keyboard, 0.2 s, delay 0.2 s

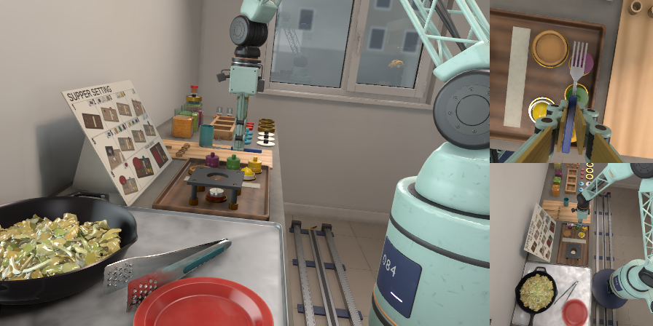R 6 280 1174, 0 100 1, 7 -1 100, 13. Base. Camera 385, 2 28 96, 100 -9 0

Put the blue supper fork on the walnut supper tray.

> a7 f12 s43 x5
